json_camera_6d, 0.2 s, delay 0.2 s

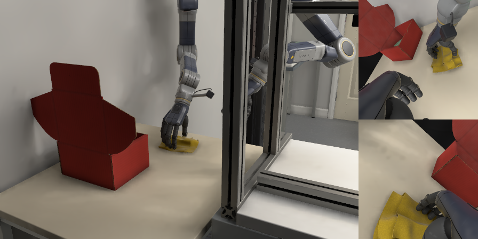R -1 81 1342, 3 94 34, -50 31 -81, 67, tips 15 8 125, 21 89 126, 4 91 125, -12 86 122, -27 87 109. L 196 -5 1223, 3 94 34, 98 -9 18, 39, tips 15 -20 124, 21 -74 125, 4 -74 125, -13 -75 122, -28 -76 109. Base. Camera 549, -3 -94 -34
{"right": {"position": [-0.001, 0.081, 1.342], "rotation": [0.864, 0.152, -0.480, -0.503, 0.309, -0.807], "gripper": 0.067, "thumb": [0.015, 0.008, 0.125], "index": [0.021, 0.089, 0.126], "middle": [0.004, 0.091, 0.125], "ring": [-0.012, 0.086, 0.122], "little": [-0.027, 0.087, 0.109]}, "left": {"position": [0.196, -0.005, 1.223], "rotation": [-0.200, -0.327, 0.923, 0.979, -0.094, 0.179], "gripper": 0.039, "thumb": [0.015, -0.020, 0.124], "index": [0.021, -0.074, 0.125], "middle": [0.004, -0.074, 0.125], "ring": [-0.013, -0.075, 0.122], "little": [-0.028, -0.076, 0.109]}, "base": [0.000, 0.000, 0.000]}

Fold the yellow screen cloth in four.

{"right": {"position": [0.000, 0.078, 1.342], "rotation": [0.864, 0.154, -0.479, -0.503, 0.239, -0.831], "gripper": 0.070, "thumb": [0.015, 0.005, 0.124], "index": [0.021, 0.089, 0.125], "middle": [0.004, 0.088, 0.125], "ring": [-0.013, 0.089, 0.122], "little": [-0.028, 0.091, 0.109]}, "left": {"position": [0.196, -0.005, 1.223], "rotation": [-0.200, -0.328, 0.923, 0.979, -0.095, 0.179], "gripper": 0.039, "thumb": [0.015, -0.020, 0.124], "index": [0.021, -0.073, 0.125], "middle": [0.004, -0.074, 0.125], "ring": [-0.013, -0.075, 0.122], "little": [-0.028, -0.077, 0.109]}, "base": [0.000, 0.000, 0.000]}
